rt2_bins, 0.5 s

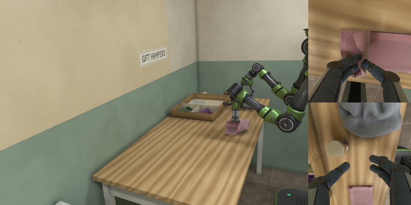R 504 -389 918, 5 1 -100, -100 -7 -5, 42, tips 0 -30 145, 12 29 147, -12 29 147. L 502 30 863, 0 1 -100, 5 -100 -1, 0, tips 0 12 145, 12 -3 147, -12 -4 147. Base. Camera 215 1605 1500, 47 -83 -29, -88 -47 -8

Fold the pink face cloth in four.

0 128 128 128 128 128 128 170 128 128 128 128 128 128 128 128 128 129 104 143 161 129 128 255 128 128 128 128 128 128 128 128 128 128 128 128
